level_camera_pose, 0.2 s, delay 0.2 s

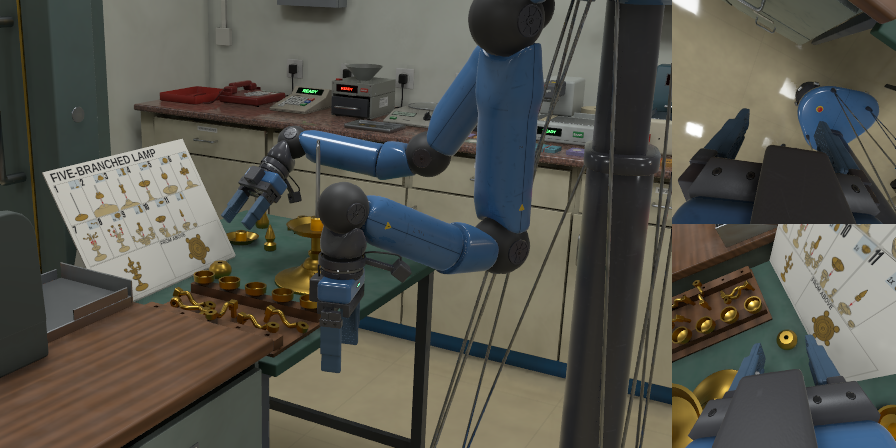R -205 549 1885, -52 67 -53, -71 0 70, 59. L 17 567 1245, 0 100 0, 26 0 96, 94. Base. Camera 673, 1 28 96, 100 -2 0
R449637721448567447429500570059 L504642561500600500526500596094 B500500500

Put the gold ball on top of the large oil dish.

R449649721
